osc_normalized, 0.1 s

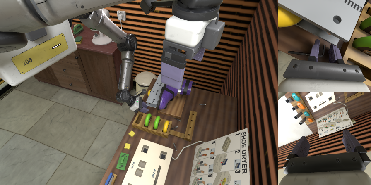R 620 36 667, 0 0 -100, 0 100 0, 94. L 328 330 22, 63 42 -65, 55 -83 0, 28. Base. Camera 713 -239 878, -42 55 -72, 82 58 -3

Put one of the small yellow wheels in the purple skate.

[0.000, 0.000, 0.000, 0.000, 0.000, 0.000, -1.00, -0.006, -0.003, 0.006, 0.000, 0.000, 0.000, 0.40, 0.000, 0.000, 0.000]
